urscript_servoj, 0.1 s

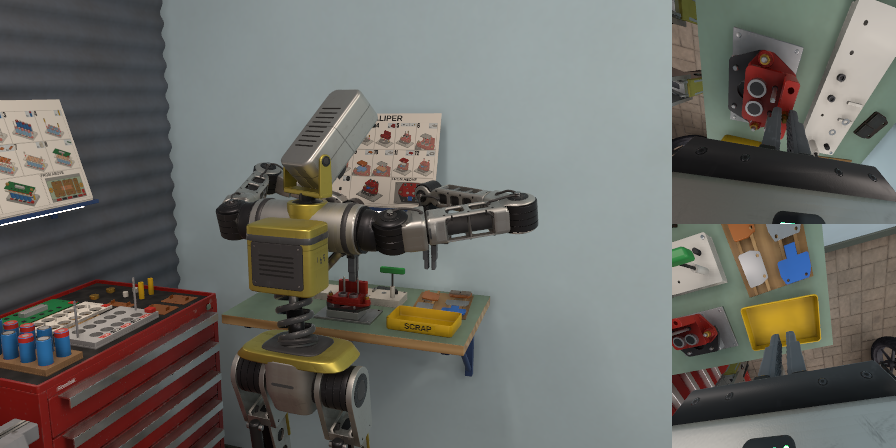R joints 113 70 -100 137 -83 89 -116, 322 -237 181, 14 1 -99, 4 -100 0, 9. L joints 106 17 -109 108 -79 72 0, 365 16 109, 0 0 -100, 100 6 0, 10. Torso joints 475. Base. Camera -1371 -723 651, 89 41 -20, 41 -91 -1
servoj([1.9702, 1.2225, -1.7455, 2.3943, -1.4547, 1.5474, -2.0210]) # right
rq_move(235) # right
servoj([1.8489, 0.2916, -1.9021, 1.8832, -1.3840, 1.2580, 0.0071]) # left
rq_move(233) # left
set_torso([0.475])
set_base([0.000, 0.000, 0.0000])

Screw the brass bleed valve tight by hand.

rq_move(234) # right
servoj([1.8158, 0.3021, -1.8670, 1.8837, -1.4100, 1.2917, -0.4930]) # left
rq_move(255) # left
set_base([0.000, 0.000, 0.0001])
